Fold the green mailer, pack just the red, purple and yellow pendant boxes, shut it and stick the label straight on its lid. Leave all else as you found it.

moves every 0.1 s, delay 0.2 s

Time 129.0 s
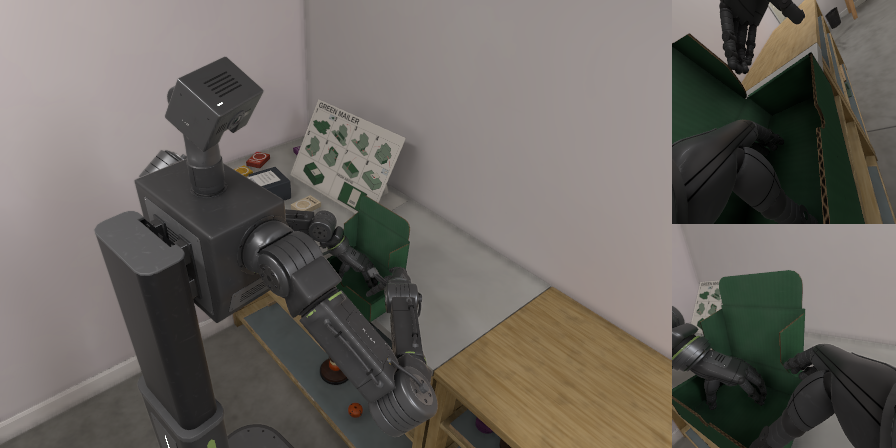C536 R532733506452571551566491575080t513490603i518589604m503591605r490590602l476588586e531698393 L516758534503600500405503531081t513510603i518411604m504410605r490409602l476412585e420713554

R508500473498495496500
hold
hold
Lm501503502
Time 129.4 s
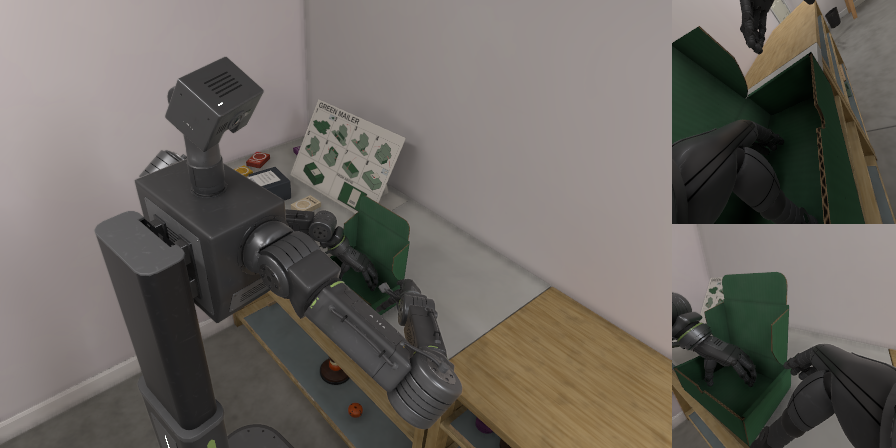C536 R536733494451574547560489579080t513490603i518589604m503590606r490590602l476588586e538679386 L516758534503600500405503531081t513510602i518411604m504409605r490409602l476412585e420713554

hold
hold
hold
hold
Lt501496501
Lm500504502
hold
hold
hold
hold
Lm501504501
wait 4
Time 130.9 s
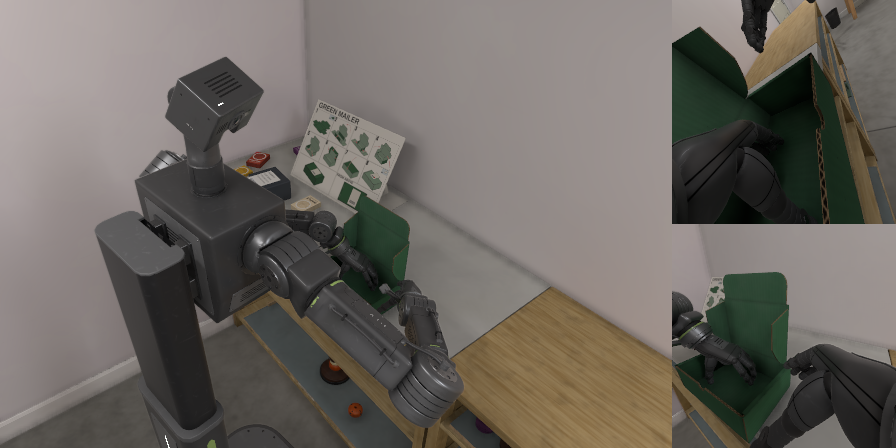C536 R536733494451574546560490580080t513490603i518589604m503590606r490590602l476588586e538678386 L516758533503600500405503531081t513511602i518411604m503410605r490409602l476412585e420713554

hold
R502501499498500497500 L498498499499498501500
R505501497496499492500 L499490499499495501500
R508501496493499487500 L500487498499489499500
R510501494491500482500 L501489498499483497500t500501501m501500500
R511501493490500480500 L500493497499479496500t499503500m500497499
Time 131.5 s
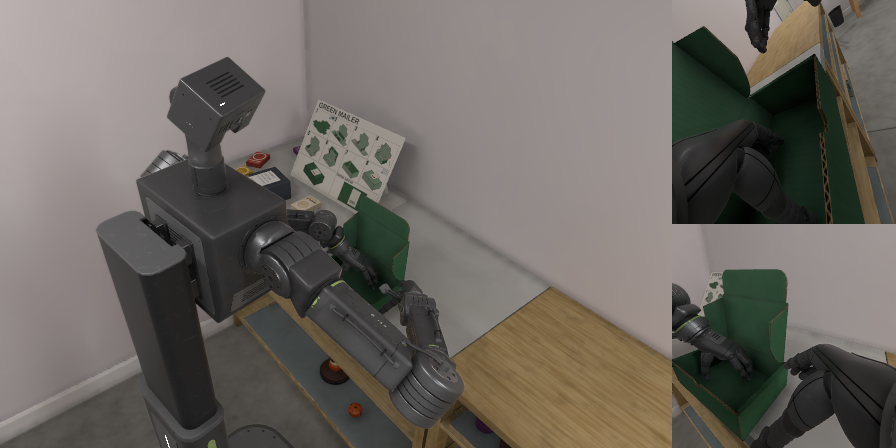C536 R538733493455578544558489580080t513490603i518589604m503590606r490590602l476588586e538678385 L516757533503600499404503528081t514507603i518411604m504413606r490409602l476412585e419713554

R513502493489500479500 L500496497499478496500t499503500m499497499
R513502493489500479500 L500497497499478496500
R514503494489500479500 L501498498499478496500
R513503494489500479500 L501498498499478495500
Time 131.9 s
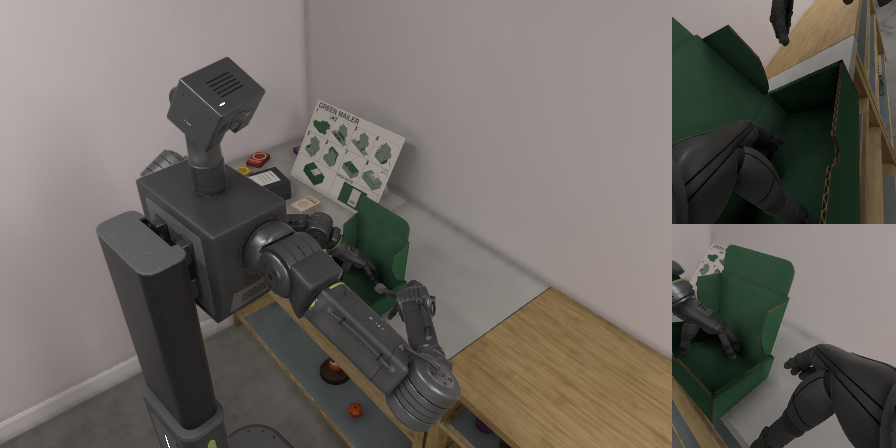C536 R543734491476591533555485582080t513490603i518589604m503590606r490590602l476588586e536679384 L517754532507600499400507503081t513510603i518411604m504411605r490409602l476412585e417717549

R512503494489500480500 L501498498499478495500
R510502495491500483500 L502498497500478496500
R507501496493500487500 L504498496500478497500
R504501497496500492500 L506499495501478498500
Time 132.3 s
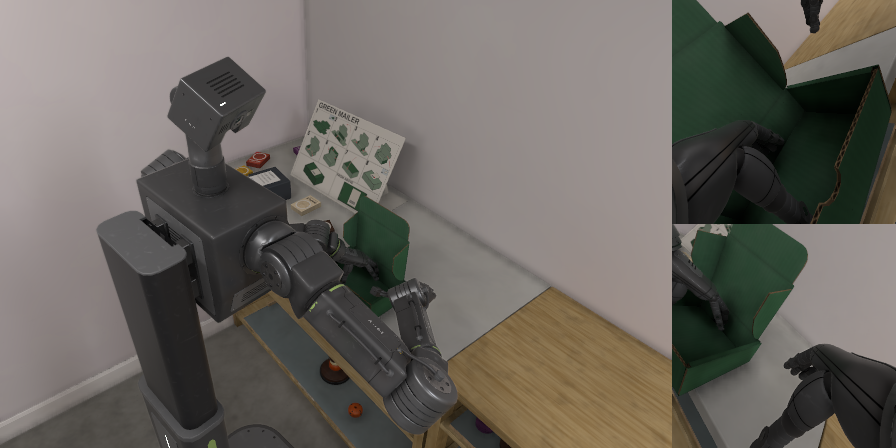C536 R549736488500598520551483584080t513490603i518589604m503590606r490590602l476588586e535682385 L518753532513599500404512475081t513510603i518411604m503411605r490409602l476412585e416722540

L507500494501479498500
L507500494501480499500
L507500496501483499500
L507500500501489500500e514500489
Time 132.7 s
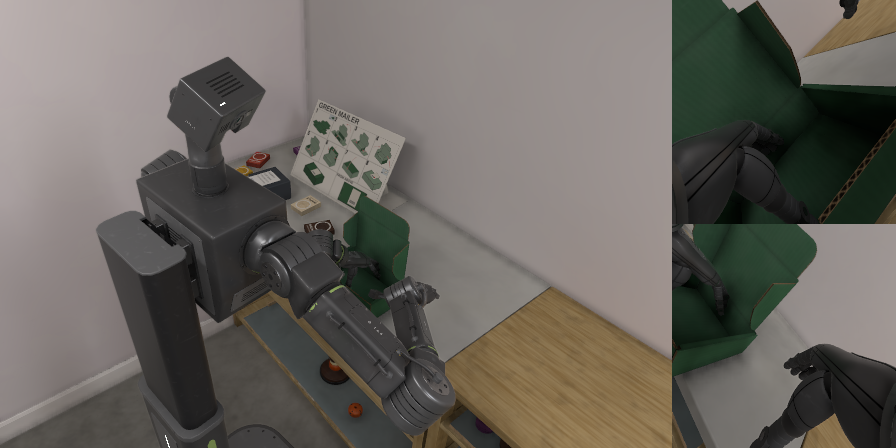C536 R551736487509598515549483585080t513490603i518589604m503590606r490590602l476588586e535684386 L520753530515599504414515451081t513510603i518411604m503410605r490409602l476412585e419726529

L509500505
L514500511
L519499516
L522499518500500499500
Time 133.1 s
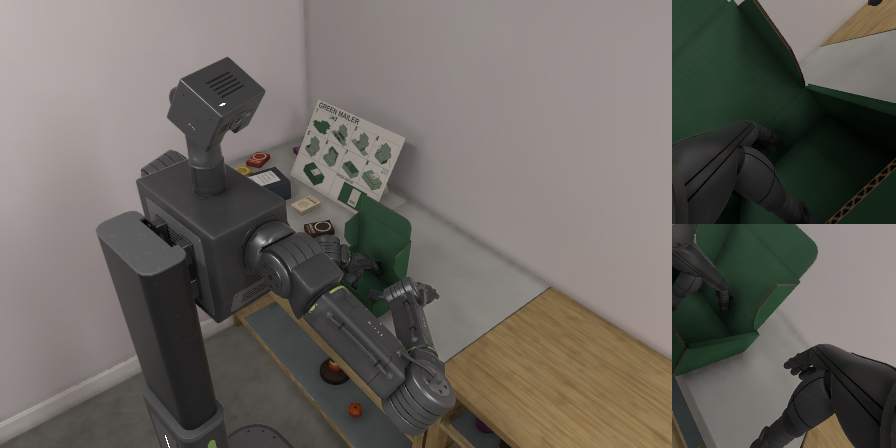C536 R551736487509598515549483585080t513490603i518589604m503590606r490590602l476588586e535684386 L524753531514599507421515440081t513510603i518411604m503411605r490409602l476412585e424727524

L524499519
L523499519
L522499518
L518499516
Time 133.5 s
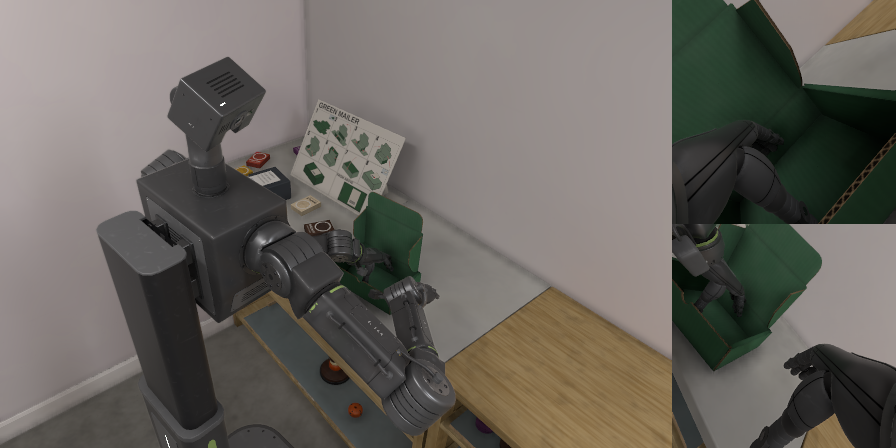C536 R551736487509598515549483585080t513490603i518589604m503590606r490590602l476588586e535684386 L532753537514599507421516440081t513510603i518411604m503411605r490409602l476412585e431724526

L513499511
L507499506
L501498502
R498499500 L495489499501501498500
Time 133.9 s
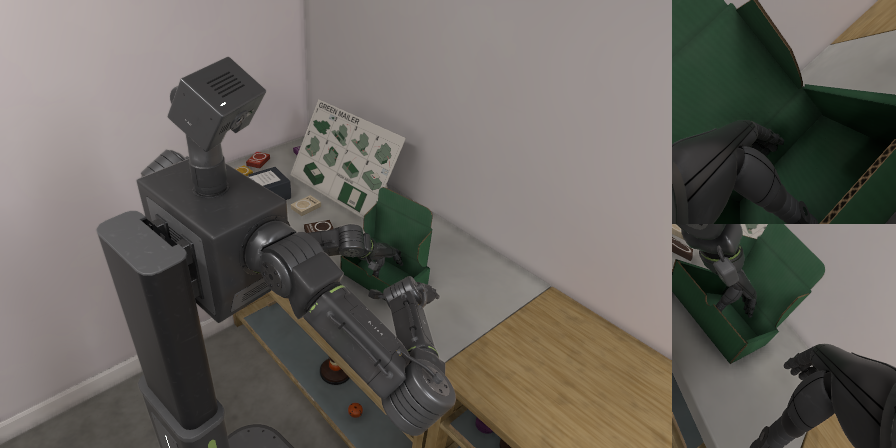C536 R551736487509598515549483585080t513490603i518589604m503590606r490590602l476588586e535684386 L539753542514599507421515440081t513510603i518411604m503411605r490409602l476412585e438721528

L490479496502503496500
L489464496504505494500e487502511
L487455497505507493500
L477460499505507494500
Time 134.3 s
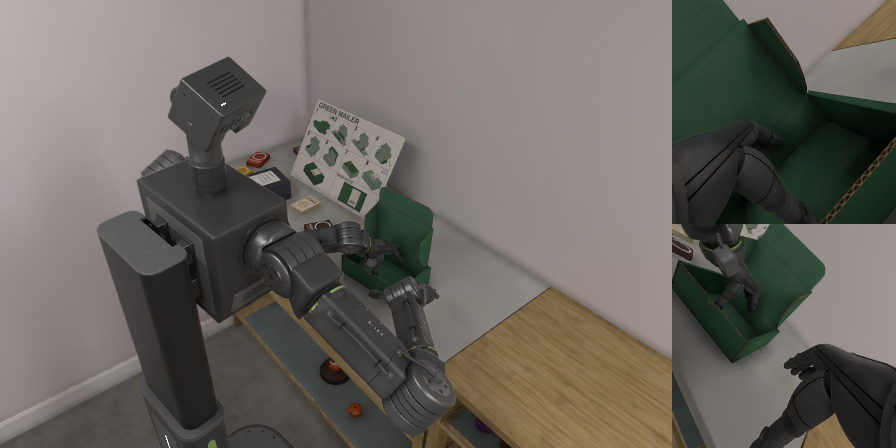C536 R551736487509598515549483585080t513490603i518589604m503590606r490590602l476588586e535684386 L537749542518598508421519442081t513510603i518411604m503411605r490409602l476412585e436721528

L465472500504507497500
L452485500503507499500
L446493501502507500500
L449498500502506501500
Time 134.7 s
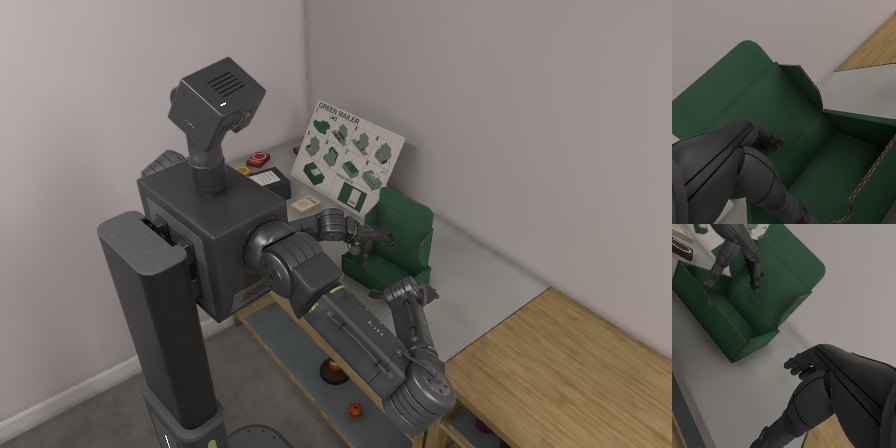C536 R551736487509598515549483585080t513490603i518589604m503590606r490590602l476588586e535685386 L529736542525596512418527450081t513510603i518411604m503411605r490409602l476412585e429722533

L458499500501504501500
L474500500
L488500501500501501500
hold
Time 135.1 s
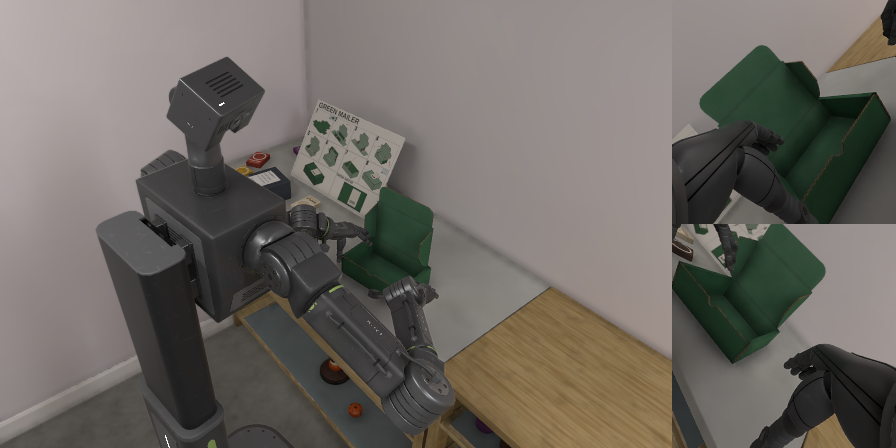C536 R551736487509598515549483585080t513490603i518589604m503590606r490590602l476588586e535684386 L512734542525596513414528457081t513510603i518411604m503411605r490409602l476412585e412724537

L499500500
hold
hold
hold
L498500500
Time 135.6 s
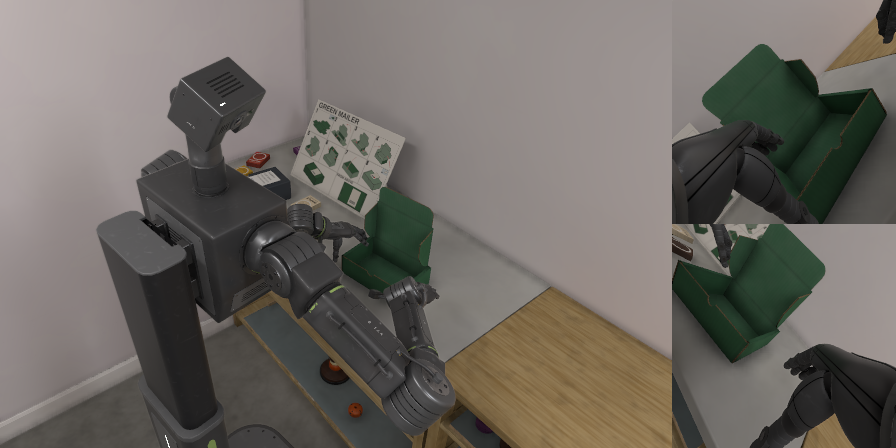C536 R551736487509598515549483585080t513490603i518589604m503590606r490590602l476588586e535684386 L511735542524596512414527457081t513510603i518411604m503411605r490409602l476412585e409724538

R498499499 L497500500
hold
hold
R498499500
hold
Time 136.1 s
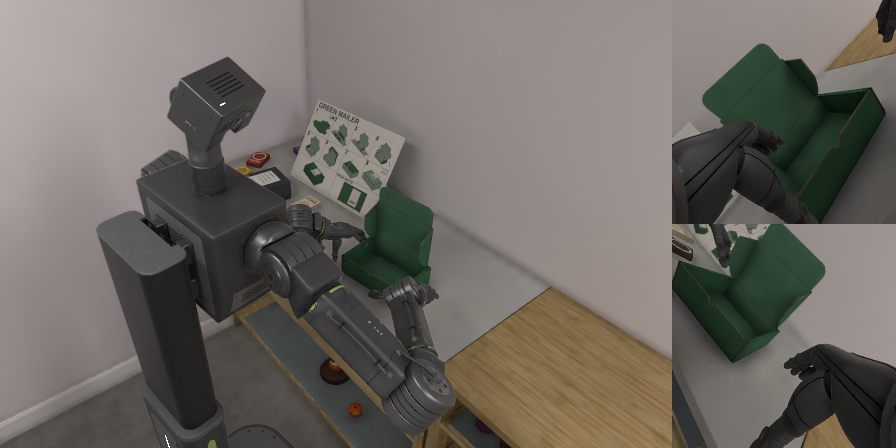C536 R551736487509598515550483585080t513490603i518589604m503590606r490590602l476588586e535684386 L511735542524596512414527457081t513510603i518411604m503411605r490409602l476412585e409724538

L499499500
Re496506500
Re486519499
Re476532499
Re468541501
Re463545505
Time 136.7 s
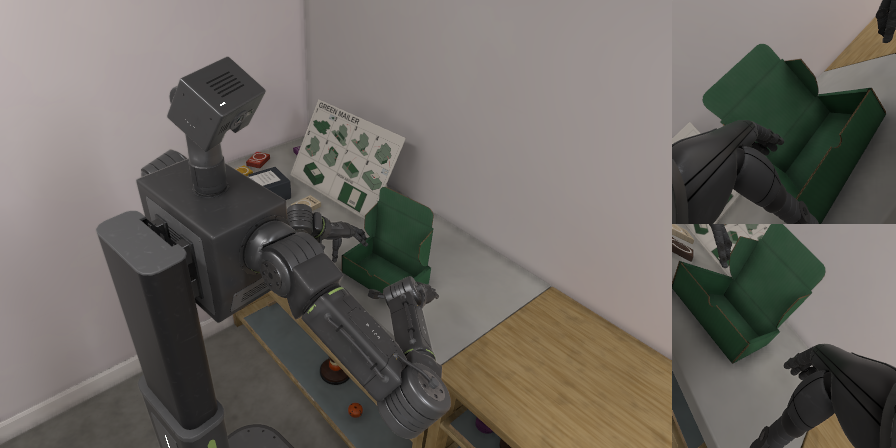C536 R551736487508598515549483585080t513490603i518589604m503590606r490590602l476588586e533687386 L511735542524596512414527457081t513510603i518411604m503411605r490409602l476412585e409724538

Re459547510
Re455547516
Re455545522
Re466532519
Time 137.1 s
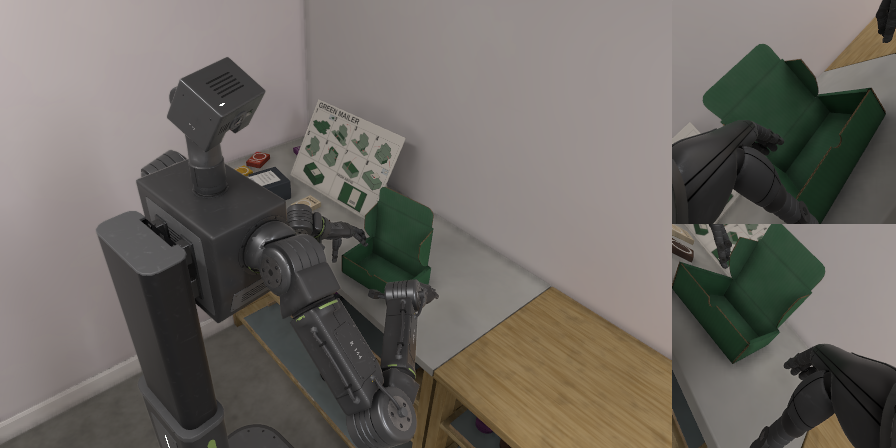C536 R551736487508598515549483585080t513490603i518589604m503590606r490590602l476588586e521702387 L511735542524596512414527457081t513510603i518411604m503411605r490409602l476412585e409724538

hold
hold
hold
L486496505501497499500
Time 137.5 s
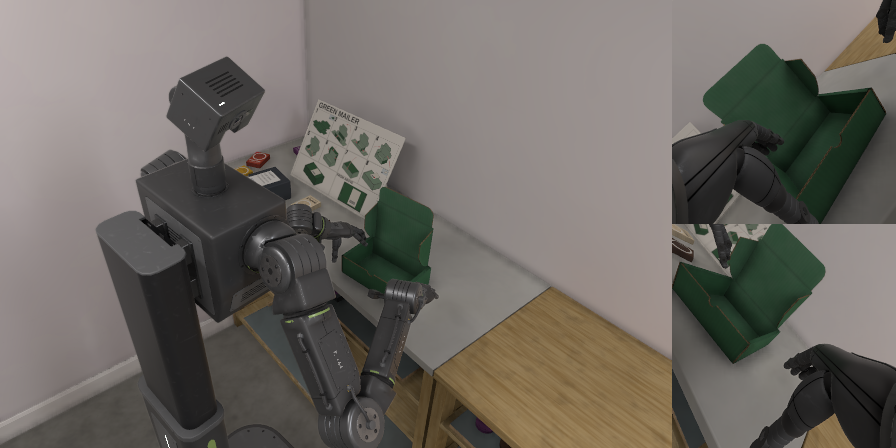C536 R550736487508598515549483585080t513490603i518589604m503590606r490590602l476588586e508714393 L510735542524596512414527457081t513510603i518411604m503411605r490409602l476412585e409724538

L472493511501493497500
L458490517502489496500e462497500
L452489520503487495500e456495499
L453489519503487496500e457494499
